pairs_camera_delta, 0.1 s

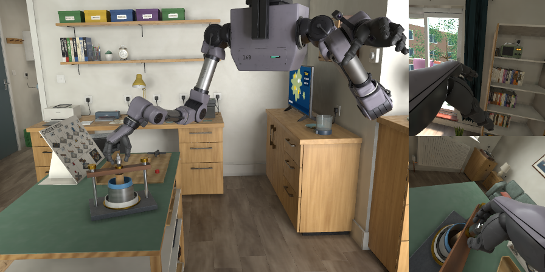R -333 92 1346, 2 97 25, -92 12 -39, 37, tips 15 21 124, 23 73 125, 5 72 125, -11 40 66, -27 38 59. L 370 -197 788, -51 73 -45, -44 23 87, 96, tips 15 12 123, 26 -105 124, 5 -106 125, -16 -106 122, -40 -102 103. Base. Camera 607, -2 -97 -24

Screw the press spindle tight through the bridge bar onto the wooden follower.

R: position x=-1 y=-1 z=+2 rotation rx=-0.7 ry=-26.0 rz=-6.6 grip=-1 thumb thumb_x=+0 thumb_y=+0 thumb_z=+0 index index_x=+0 index_y=+0 index_z=-1 middle middle_x=+0 middle_y=-1 middle_z=+0 ring ring_x=+0 ring_y=+0 ring_z=-1 little little_x=+0 little_y=+0 little_z=+0 | L: position x=+0 y=+1 z=+1 rotation rx=+0.1 ry=+0.0 rz=+0.0 | base forward=+0 left=+0 turn_left=+0.0
